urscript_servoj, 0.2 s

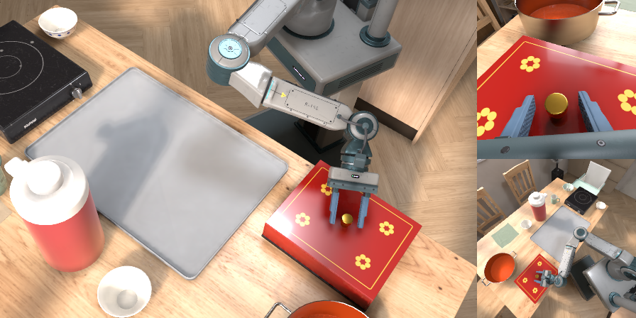R joints -15 96 78 115 -155 77 -89, 332 558 90, 51 62 -59, 77 -64 0, 55. Torso joints 523. Camera 917 879 1153, -35 -46 -82, -85 53 7
servoj([-0.2590, 1.6670, 1.3669, 2.0011, -2.6990, 1.3466, -1.5507])
rq_move(127)
set_torso([0.523])

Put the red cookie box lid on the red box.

servoj([-0.2551, 1.6450, 1.3943, 2.0185, -2.6662, 1.3623, -1.5614])
